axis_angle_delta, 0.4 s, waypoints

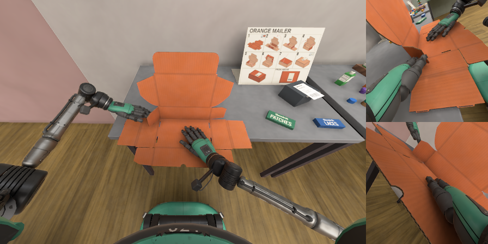R 393 -47 729, 36 17 -92, 80 44 40, 31, tips 57 103 75, 27 144 96, 4 154 102, -18 145 97, -40 123 86. L 493 239 780, -23 -16 -96, -24 97 -10, 29, tips 56 -104 74, 25 -142 98, 4 -153 102, -17 -145 98, -40 -122 85. Base. Head 0 43. Camera 149 1 1255, 61 0 -79, 0 -100 0

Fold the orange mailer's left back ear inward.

right position: -0.3 -0.4 -1.7; rotation: -0.41 0.91 -0.09 4.8; gripper: 1.5; thumb: 0.0 0.1 0.0; index: -0.1 -0.9 0.9; middle: 0.0 -1.8 1.6; ring: 0.1 -0.6 0.6; little: 0.0 0.0 0.0
left position: -4.0 -4.5 2.4; rotation: 0.55 0.45 0.70 15.1; gripper: 2.9; thumb: 0.0 0.0 0.0; index: 0.3 -0.1 -0.1; middle: 0.1 0.0 0.0; ring: 0.0 -0.1 -0.1; little: 0.0 0.0 0.0
base: 0.0 0.0 0.0
